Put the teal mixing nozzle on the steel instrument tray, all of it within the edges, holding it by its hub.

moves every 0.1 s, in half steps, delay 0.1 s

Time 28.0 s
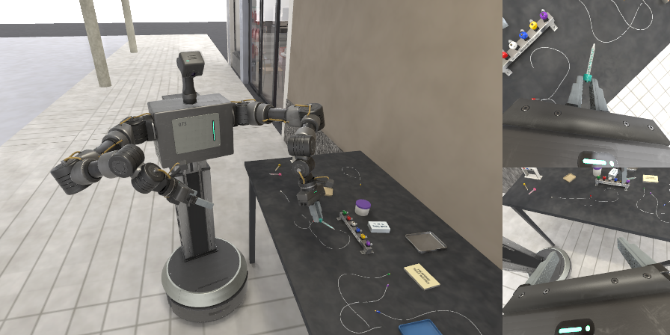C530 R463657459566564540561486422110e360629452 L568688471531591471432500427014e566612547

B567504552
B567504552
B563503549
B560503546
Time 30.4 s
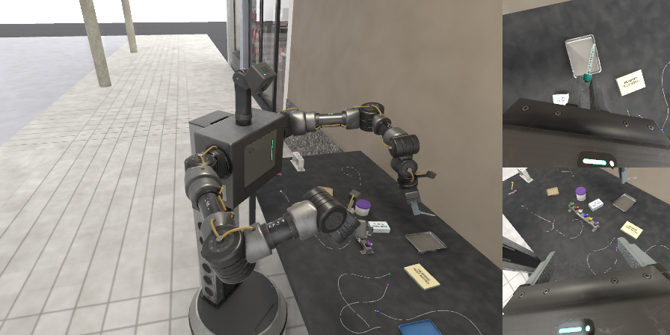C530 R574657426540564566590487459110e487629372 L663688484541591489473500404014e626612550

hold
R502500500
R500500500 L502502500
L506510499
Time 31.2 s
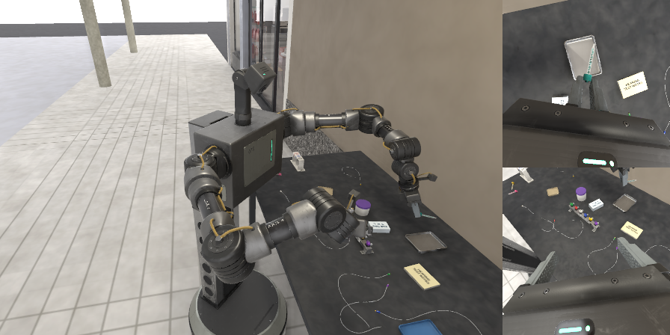C530 R574657426540564566590486459110e487629372 L665692484541591489473500404014e626615549

L541592492
L534596494e498558475
L528592495
L517576496
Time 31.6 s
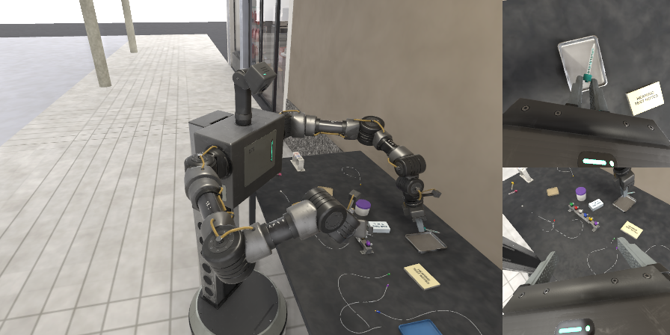C530 R574657426540564566590486459110e487629372 L673710482540591489473500404014e626627544

L509558498
L504536499
L500522500
L500508500
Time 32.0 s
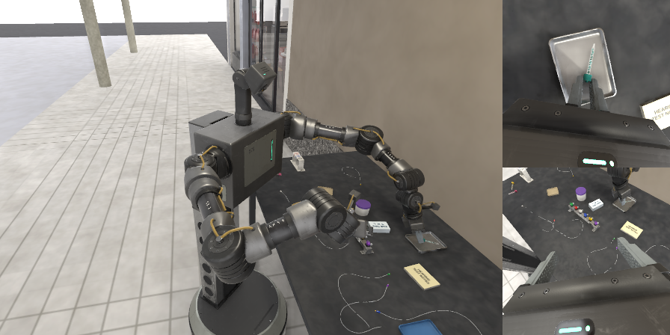C530 R574657426540564566590486459110e487629372 L676722482541591489473500404014e625635541

hold
hold
L500502500500500500490
L500504500500500500512
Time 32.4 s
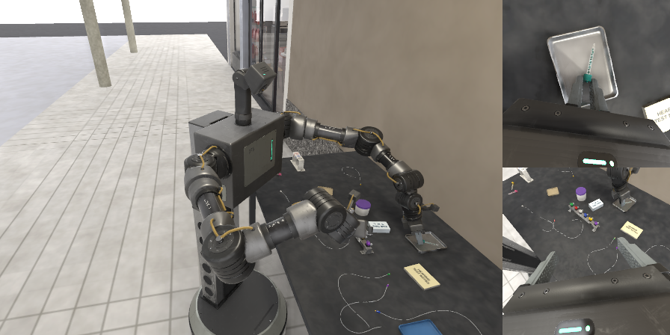C530 R574657426540564566590486459110e487629372 L676724482541591489473500404014e625636541

hold
hold
hold
L498498500
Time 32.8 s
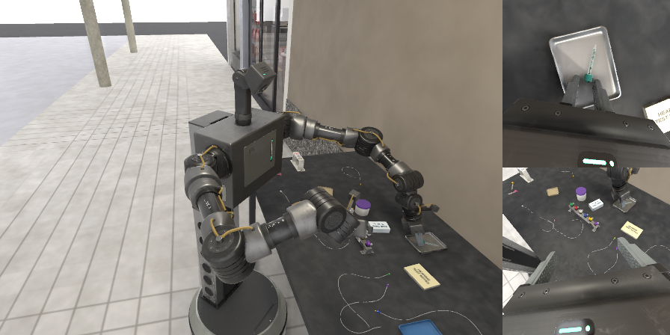C530 R574657426540564566590486459110e487629372 L676725482541591489473500404026e625637540

L498488500
L498472501
L493448502
L486426505500500500534e508448518
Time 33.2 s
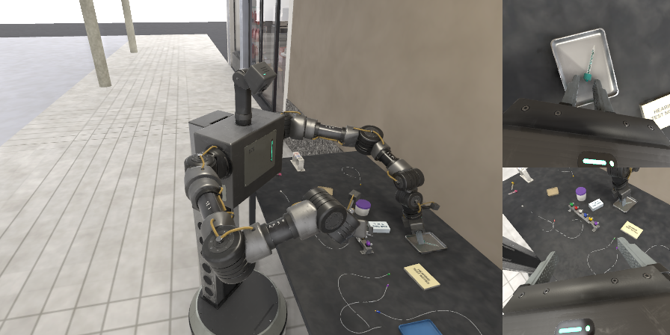C530 R574657426540564566590487459110e487629372 L676722482541591489473500404026e625635541

L480414507e507442520
L473418508e504446526
L478438507e502458517
L485462504
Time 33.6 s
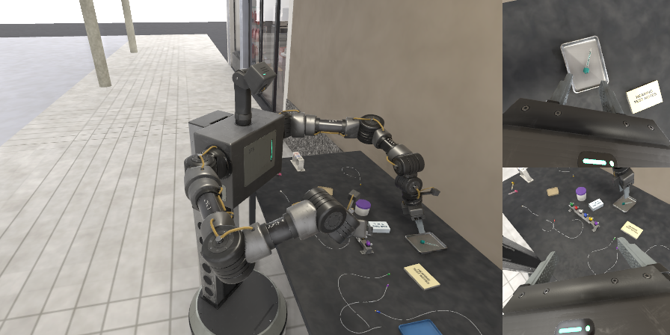C530 R574657426540564566590487459110e487629372 L671704483541590488473500404057e626625546

L493484502
hold
hold
hold
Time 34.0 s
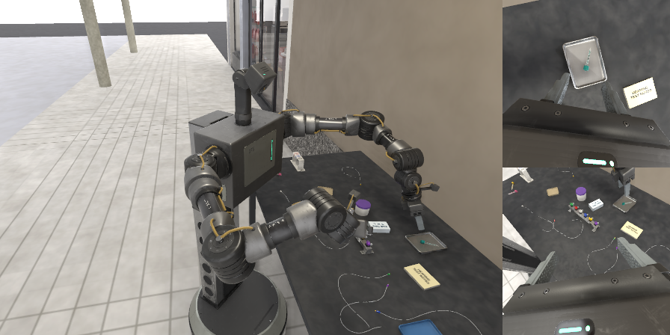C530 R574657426540564566590487459110e487629372 L670701483541591489473500404060e626621547

hold
hold
hold
hold
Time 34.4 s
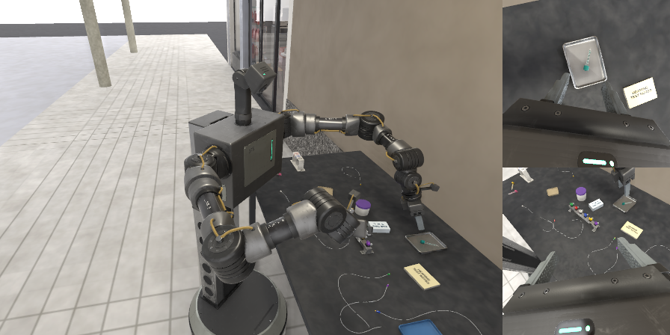C530 R574657426540564566590486459110e487629372 L670701483541591489473500404060e626621547

hold
hold
hold
hold
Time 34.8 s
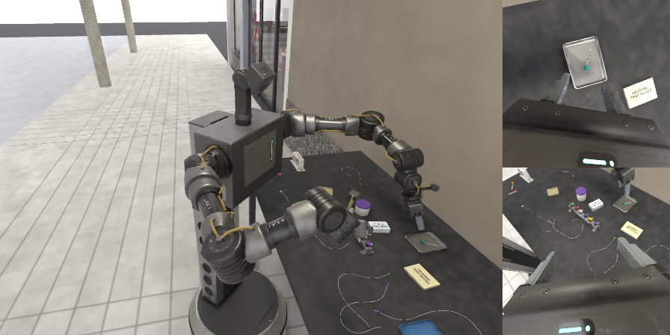C530 R574657426540564566590486459110e487629372 L670701483541591489473500404060e626621547

done
